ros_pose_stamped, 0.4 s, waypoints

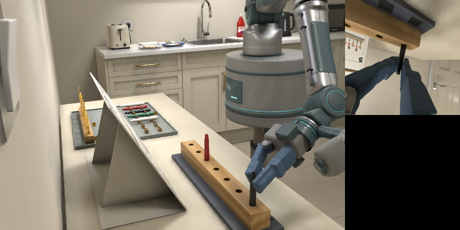R 451 680 102, 85 27 -46, -27 96 6, 9. Base. Camera 785 1216 444, -28 -91 -30, -95 30 -4
pose: {position: {x: 0.4513, y: 0.6801, z: 0.1021}, orientation: {x: -0.103, y: 0.848, z: 0.097, w: 0.510}}
gripper: {position: 0.0087}
base: {forward: 0.0000, left: 0.0000, turn_left: 0.000}

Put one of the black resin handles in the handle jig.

pose: {position: {x: 0.4504, y: 0.6799, z: 0.1023}, orientation: {x: -0.103, y: 0.848, z: 0.097, w: 0.510}}
gripper: {position: 0.0188}
base: {forward: 0.0002, left: -0.0002, turn_left: 0.000}
